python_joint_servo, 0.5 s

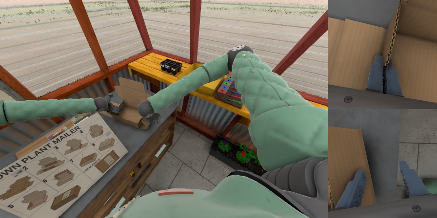R joints 91 29 -117 126 58 -84 139, 594 -52 875, 32 -19 -93, -57 -82 -2, 54. L joints 87 50 -117 107 52 -34 44, 794 197 823, 46 -33 -82, -58 -81 0, 3. Torso joints 722. Base. Head -13 47. Camera 141 -16 1481, 66 -15 -74, -22 -98 0
right.servo_j([1.589, 0.501, -2.034, 2.196, 1.010, -1.462, 2.425])
right.gripper.move(0.054)
left.servo_j([1.517, 0.866, -2.041, 1.874, 0.899, -0.586, 0.773])
left.gripper.move(0.003)
torso.move(0.722)
base.move(0.000, 0.000, 0.000)
head.move(-0.221, 0.822)

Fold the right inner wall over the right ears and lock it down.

right.servo_j([1.608, 0.490, -2.022, 2.215, 0.931, -1.458, 2.489])
right.gripper.move(0.055)
left.servo_j([1.519, 0.874, -2.036, 1.882, 0.891, -0.587, 0.780])
left.gripper.move(0.000)
torso.move(0.715)
